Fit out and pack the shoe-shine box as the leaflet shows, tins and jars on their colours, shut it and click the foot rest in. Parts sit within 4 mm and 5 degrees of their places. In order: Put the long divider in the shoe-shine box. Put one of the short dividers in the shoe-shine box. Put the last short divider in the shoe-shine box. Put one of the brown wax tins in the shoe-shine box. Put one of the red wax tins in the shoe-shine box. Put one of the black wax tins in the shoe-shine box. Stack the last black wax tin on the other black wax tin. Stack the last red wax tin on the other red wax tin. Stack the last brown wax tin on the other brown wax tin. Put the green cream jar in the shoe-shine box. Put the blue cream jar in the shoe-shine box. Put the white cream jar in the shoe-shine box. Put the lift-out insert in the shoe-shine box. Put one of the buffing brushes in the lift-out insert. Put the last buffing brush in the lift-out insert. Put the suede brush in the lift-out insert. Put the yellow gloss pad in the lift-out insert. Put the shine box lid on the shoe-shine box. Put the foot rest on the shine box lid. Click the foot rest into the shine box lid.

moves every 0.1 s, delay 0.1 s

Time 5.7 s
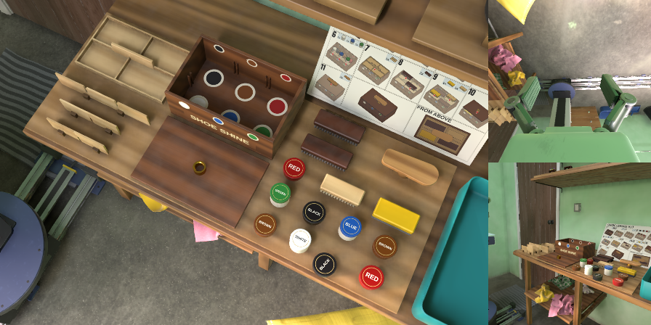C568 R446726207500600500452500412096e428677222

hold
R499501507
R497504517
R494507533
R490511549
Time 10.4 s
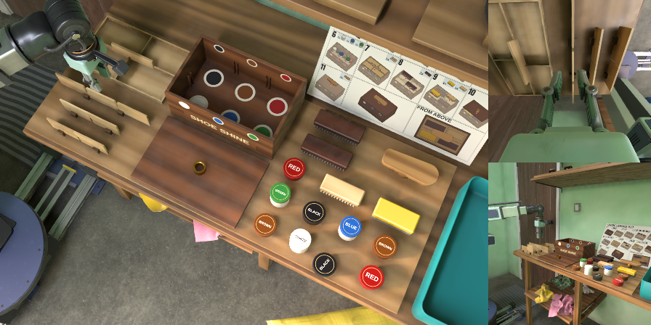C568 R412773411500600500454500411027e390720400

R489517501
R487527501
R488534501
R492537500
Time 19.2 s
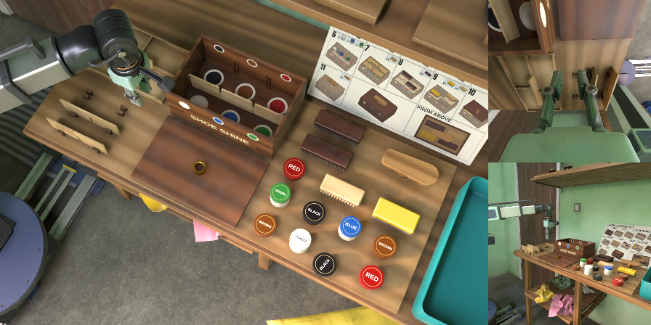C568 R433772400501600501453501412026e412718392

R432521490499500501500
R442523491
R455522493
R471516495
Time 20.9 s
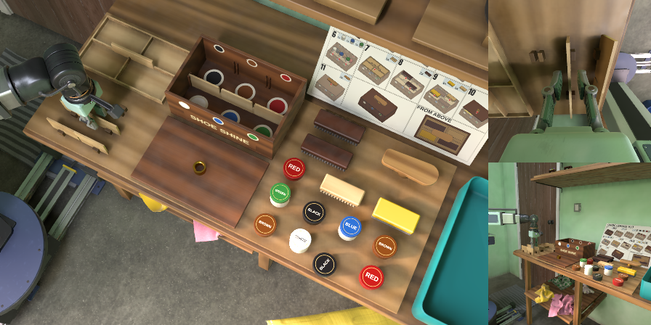C568 R405793397500600500453500412026e382737387

hold
R500500500500500500474
hold
hold
hold
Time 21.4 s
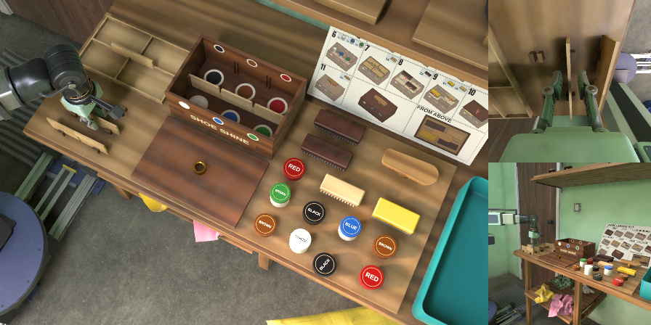C568 R405794397500600500453500412025e382737387

hold
hold
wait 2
R500490500
R500478500
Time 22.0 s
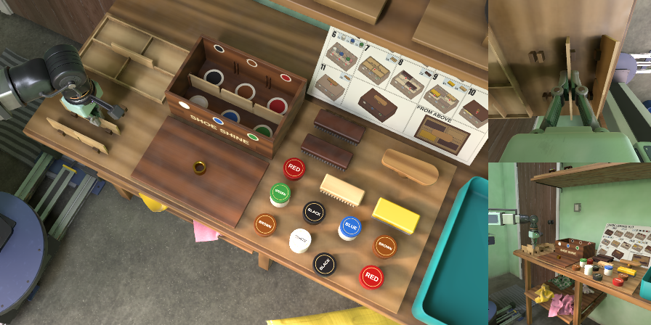C568 R405794397500600500453500412003e382737387

R500462500
R502451500500501500500
R508446501500504500500
R517448503500509500500
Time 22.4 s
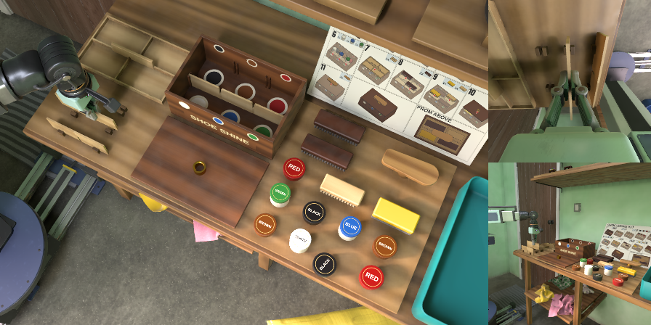C568 R405783397500600500453500412003e382729387

R533459506500518500500
R548471508500526500500
R559482510500532500500
R564488511500534500500
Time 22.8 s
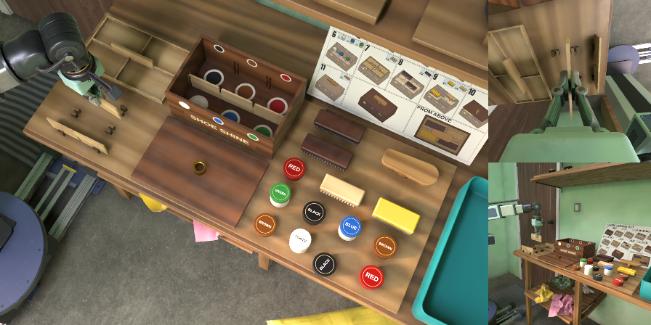C568 R414769398500600500439500421003e391716389

R565490511500535500500
R565491511500535500500
R565491510500535500500
R565492511500535499500
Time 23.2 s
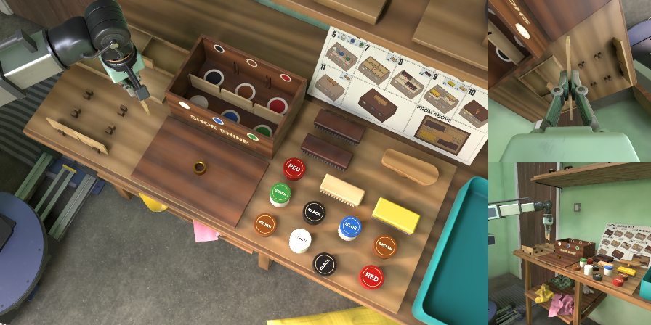C568 R436765401500600500413500451003e413712393

R565493511500535499500
R565494511500535499500
R563498510500534499500
R559502510500532500500
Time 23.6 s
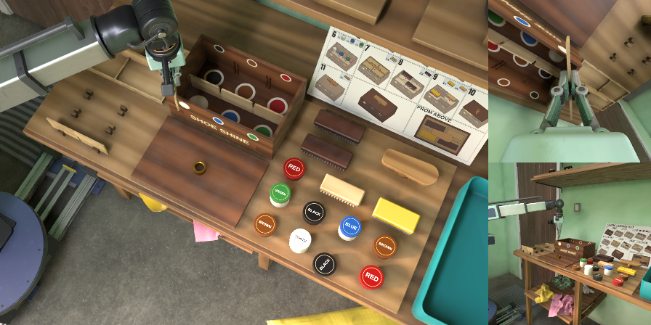C568 R455763404500600500401500485003e434710396

R549505508500526500500
R536506507501519500500
R521504504501511499500
hold
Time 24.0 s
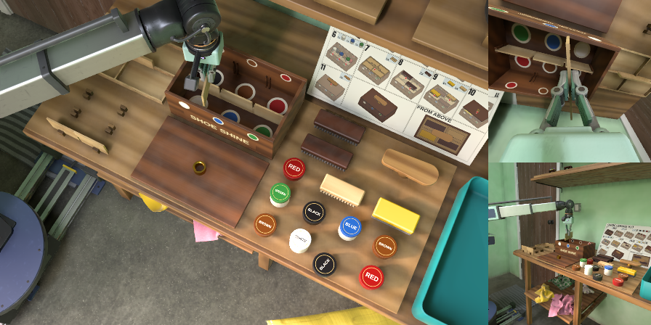C568 R475763406499600500402500522003e452710399

hold
hold
hold
R500507500499500500500
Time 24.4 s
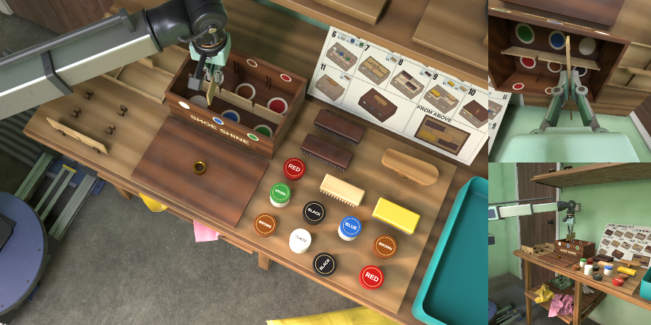C568 R477764407500600500404500526003e454711399

R500514500499501501500
R500519500499504501500
R499519500500507500500
R498516500500511500500
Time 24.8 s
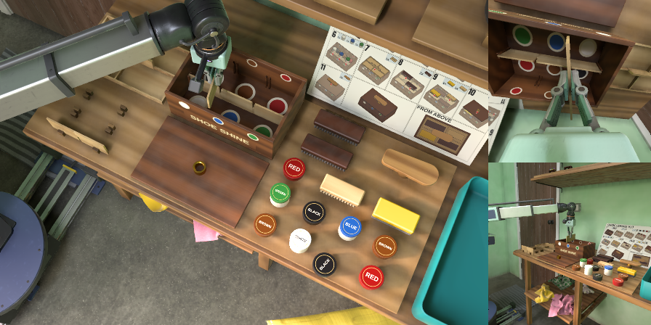C568 R477768407500600500404500529003e454714400

R497515501500514500500
R498514501500515500500
R498514501500513500500
R498516501500509500500
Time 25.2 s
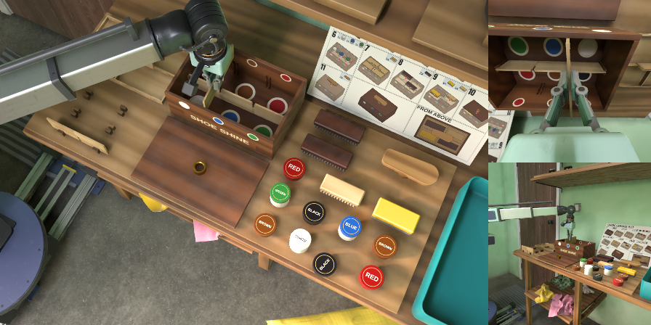C568 R477773407500600500410500543003e453718400

R499518501
R499521500
R500523500
R500526500
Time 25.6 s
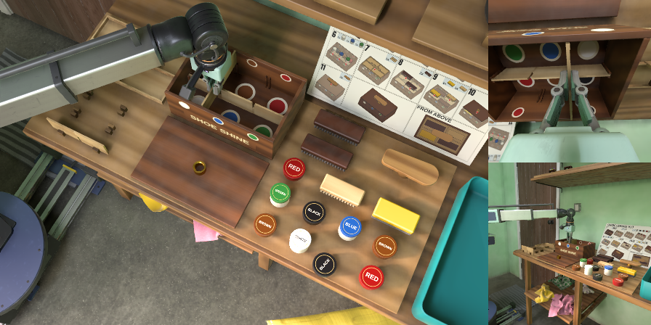C568 R476779407500600500412500548003e453724400

R500530500
R500531500
R500528500
R500519500
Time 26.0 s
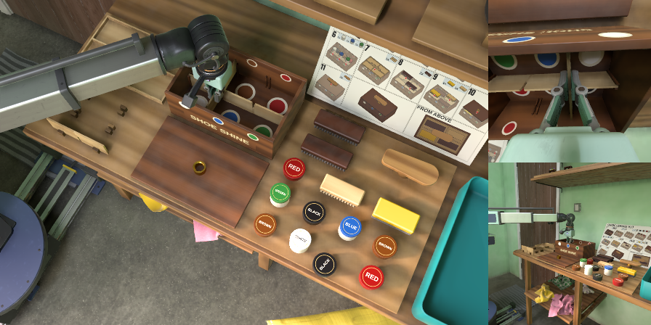C568 R476789407499600500412500548003e453732400

hold
hold
hold
R500503500500500500510
R500503500500500500508
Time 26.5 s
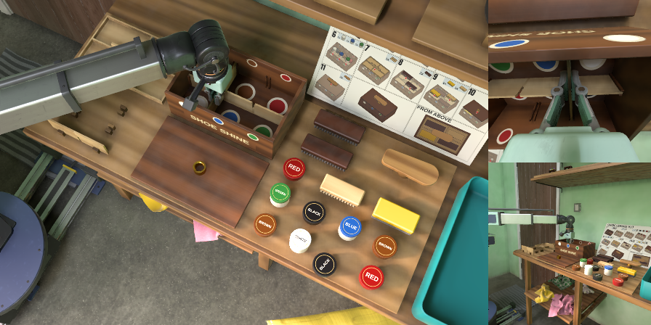C568 R476792407500600500412500548003e453735400

hold
R500500500
R500495500
R501486500
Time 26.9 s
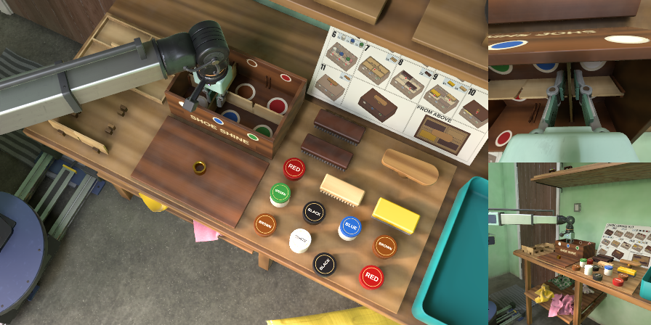C568 R476793407500600499412500548014e453736400

R500474500
R500464500
R499455500
R498447499500499500500
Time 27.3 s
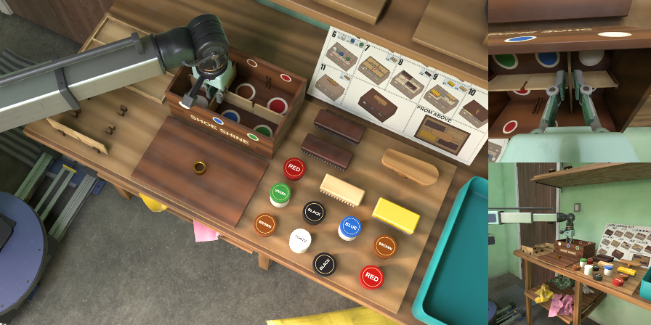C568 R476786407500600500412500548014e453730400

R490450497500494500500
R477463492500487500500
R462481488500477500500
R448495483500470500500
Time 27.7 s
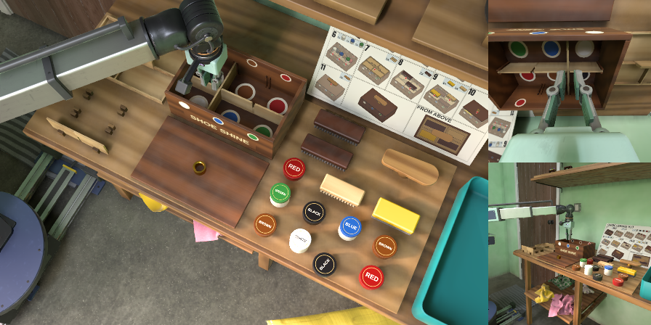C568 R474770406500600500410500543014e450716399

R440503481500465500512
R436507479500462500500
R435507479500461501500
R434508479500461501500
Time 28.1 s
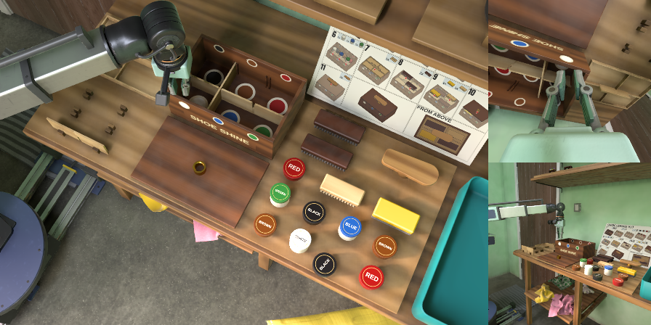C568 R455769401500600500400500507020e431716394

R434508479500462501500
R434508479500462500500
R435508479500462500500
R435509479499461500500
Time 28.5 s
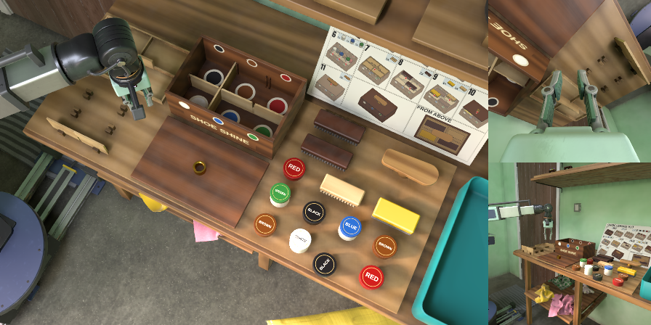C568 R433772394500600500407500463026e409718387

R436512479499462501500
R437518479499463501500
R445521482500467501500
R457521486500474500500
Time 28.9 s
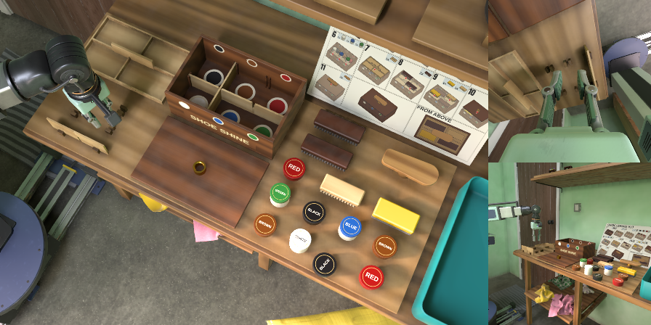C568 R411776388500600499432500427026e387722381

R472516491500483500500
R485509495
hold
R499501499500499501500
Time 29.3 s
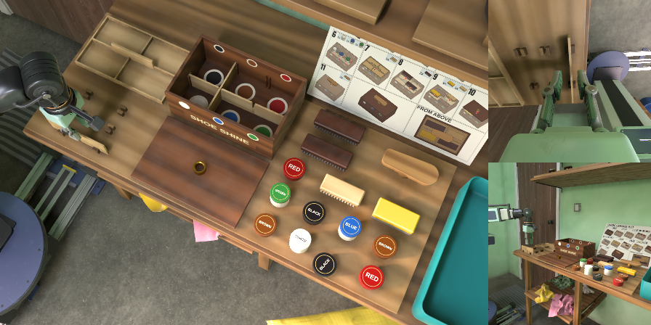C568 R399782385501600499451500413026e375727377

hold
hold
R500507500
R500515500
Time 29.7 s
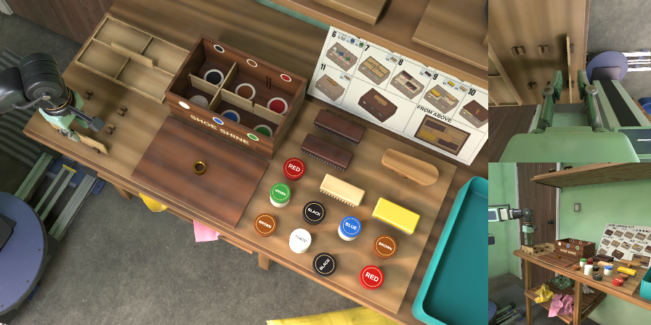C568 R399782384500600499452499412026e375727377

R500523500
R500527500
R500526500
R500522500501499500500
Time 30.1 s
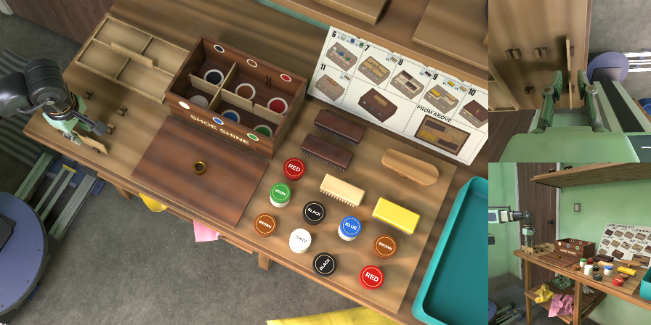C568 R399788384500600499452499412026e376732377

R500514500
hold
hold
hold
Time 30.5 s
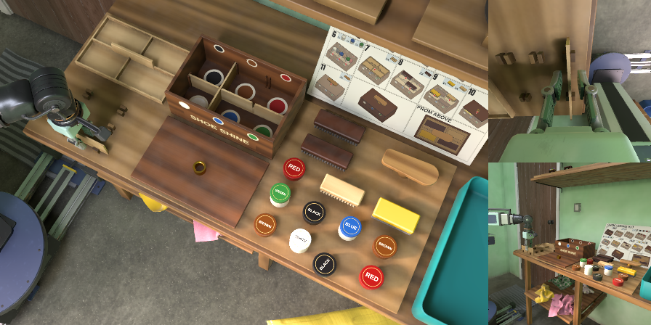C568 R399794384500600500453500412026e375737376

R500500500500500500474
hold
hold
hold
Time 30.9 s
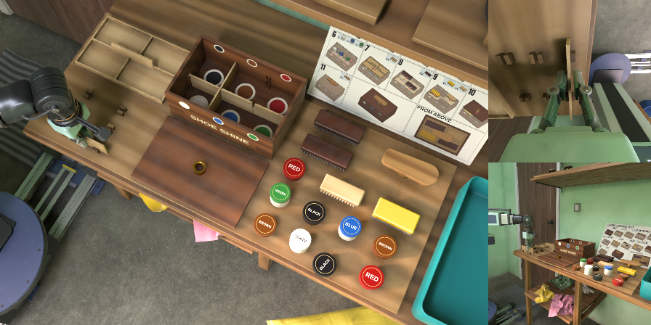C568 R399794384500600500453500412004e375737376

hold
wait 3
R500490501
R500478501
R501461501
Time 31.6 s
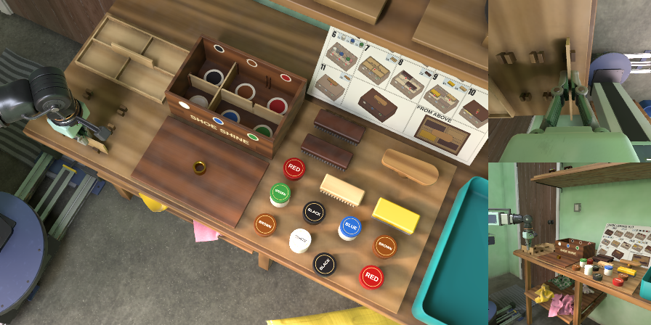C568 R399793384500600500453500412003e375737376

R503449500500501500500
R510442501500504500500
R518442502500508500500
R531449505499513500500
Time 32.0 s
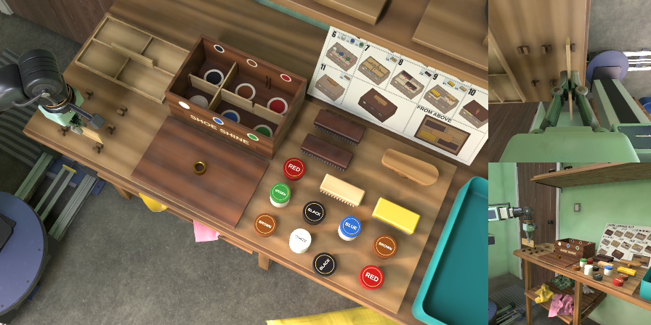C568 R401776385500600500451500413003e376725377

R544458507499517500500
R556472509500522500500
R564483509500525500500
R568492510500527500500
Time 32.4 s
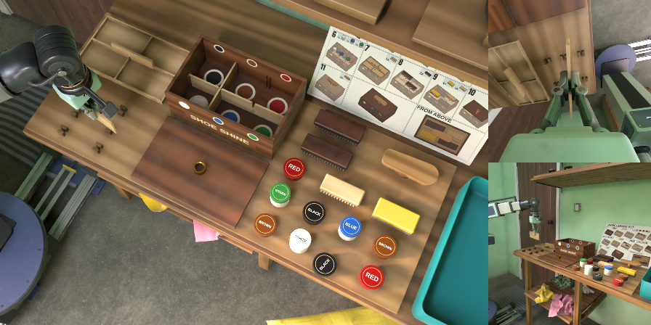C568 R415763387500600500434500425003e389712379

R569496510500527500500
R569498510500527500500
R569499510500527500500
R569499510500527499500
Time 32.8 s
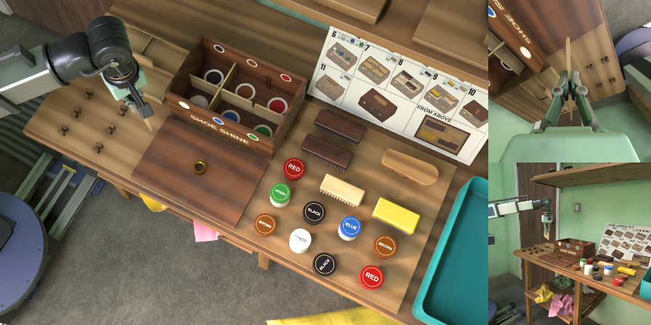C568 R438761389499600500414499449003e412709382

R569500510500527499500
R569500510500527499500
R569500510500527500500
R569501511500527500500
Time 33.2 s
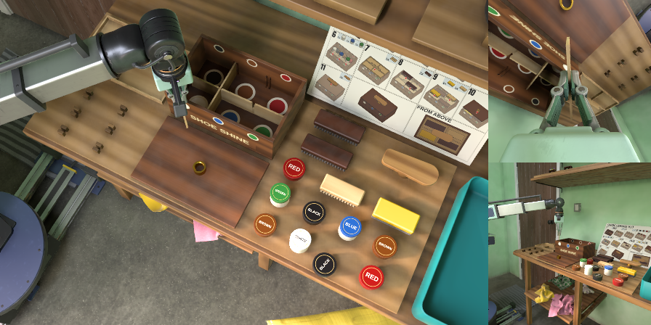C568 R462761392500600500402500478003e435709386

R568502511500527500500
R566505510500527499500
R562506509500525499500
R552507508500520499500
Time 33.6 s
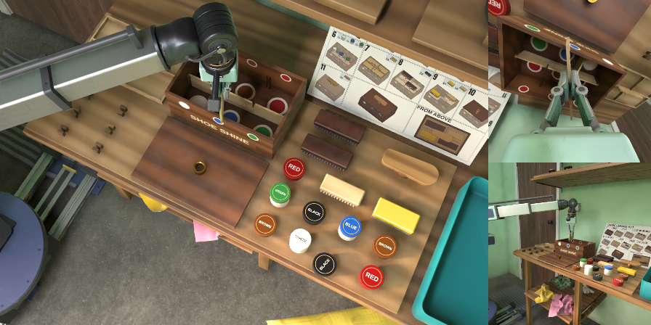C568 R484762395499600500400499509003e458709389

R538506506500515500500
R522504503500509500500
R510501501
R503500500
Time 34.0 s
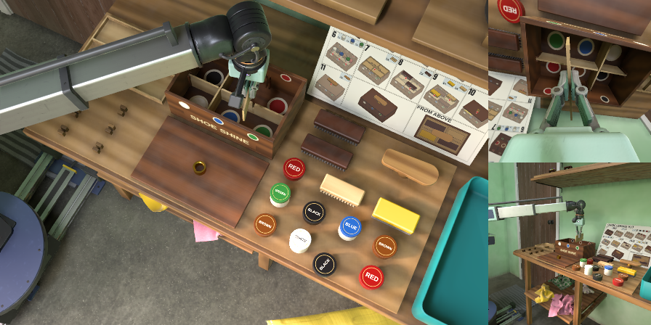C568 R497764396499600500403499526003e472710391

hold
hold
R500506499500500499500
R499512499501500499500
R499517499501502499500
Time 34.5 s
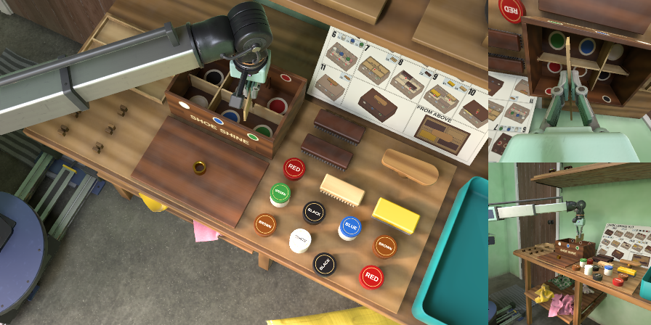C568 R497764396500600500404500526003e473711391

R499518499501504500500
R499516500500508500500
R498514500500511500500
R498512501500514500500
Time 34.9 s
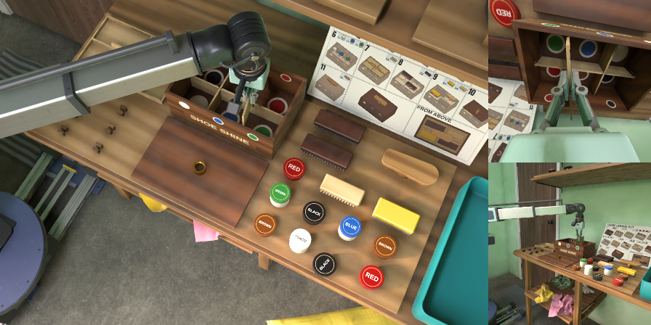C568 R497770396500600501405500532003e472716390

R497512501500514500500
R498513501500511500500
R498515501500508500500
R499516500
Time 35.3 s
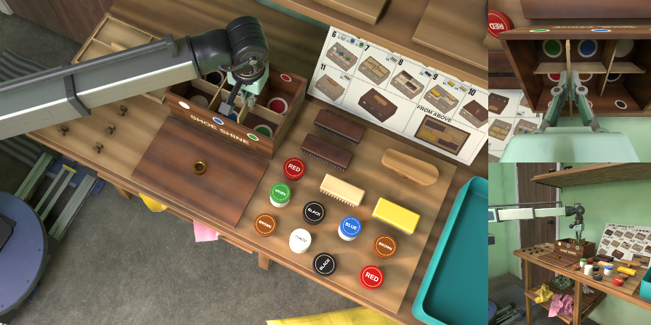C568 R496775396500600501411500545003e471719390

R500517500
R500519500
R500522500
R500526500
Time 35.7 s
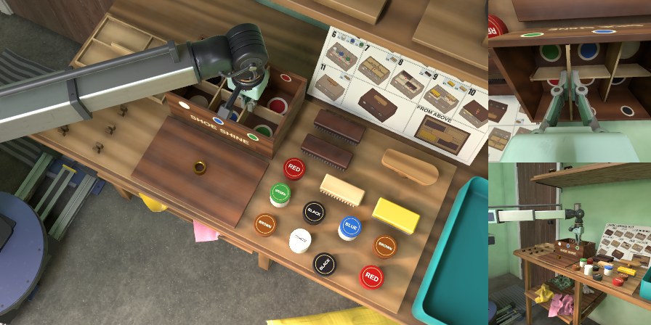C568 R496780396500600501412500548003e471724390

R500529500
R500527500
R500524500
R500517500
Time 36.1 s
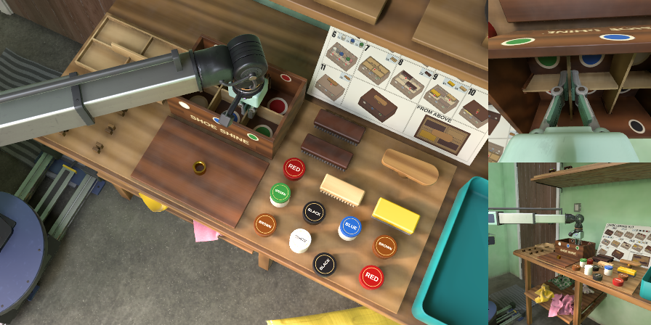C568 R496790397500600501412500548003e471732390

hold
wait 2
R500504500500500500510
R500504500500500500508
hold
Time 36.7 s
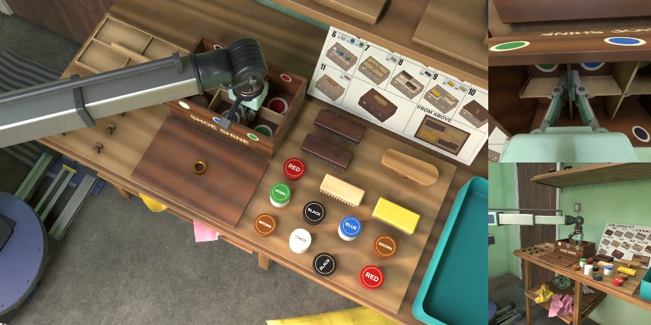C568 R496792397501600500412500548003e471735391

hold
R500499500
hold
R501495500
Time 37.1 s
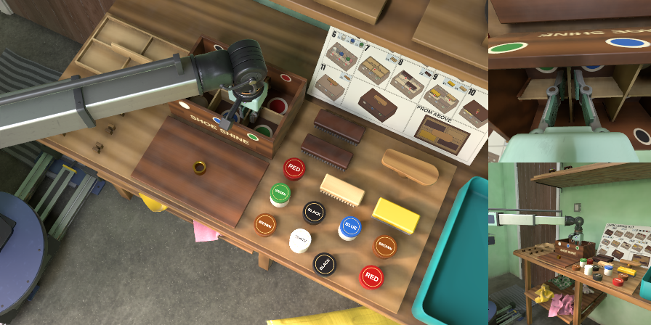C568 R495793397501600500412500548014e471736391

R500486500
R500475500
R500467500
R500457500
